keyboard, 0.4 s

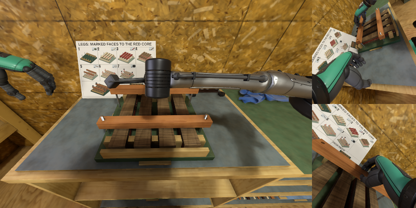R -11 215 367, 2 89 45, -3 -45 89, 20, tips 16 41 122, 21 75 125, 4 77 126, -12 68 121, -28 73 109. L -390 183 283, 0 100 0, -90 0 -44, 55, tips 15 -12 124, 21 -82 126, 4 -81 125, -13 -82 122, -28 -84 109. Base. Head 0 26. Camera 741, 0 63 78, 100 0 0

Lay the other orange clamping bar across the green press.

R> f23 x15 L> x1
